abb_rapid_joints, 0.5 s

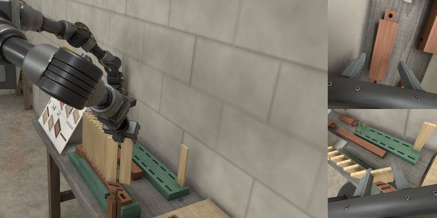R joints 87 63 -121 121 -15 -10 -106, 481 -242 279, 39 59 -71, 84 -54 1, 41. L joints 74 35 -125 52 -39 22 -137, 582 416 88, 3 -17 -98, -97 -23 1, 72. Torso joints 918. Base. Camera 214 -1238 790, 34 87 -35, 94 -33 10
T_ROB_R: MoveAbsJ [86.8,62.8,-121.3,120.7,-14.5,-10.5,-105.7], vmax, fine, tool0;
T_ROB_R: g_MoveTo 40.7;
T_ROB_L: MoveAbsJ [74.0,34.6,-125.2,51.7,-39.1,21.9,-137.2], vmax, fine, tool0;
T_ROB_L: g_MoveTo 72.0;
Set_torso [918.0];
Set_base [0.0,0.0,0.0];

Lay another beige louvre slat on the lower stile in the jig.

T_ROB_R: MoveAbsJ [84.7,63.9,-121.9,126.5,-13.3,-15.1,-107.8], vmax, fine, tool0;
T_ROB_R: g_MoveTo 29.7;
T_ROB_L: MoveAbsJ [74.1,34.7,-125.2,51.9,-39.2,21.8,-137.2], vmax, fine, tool0;
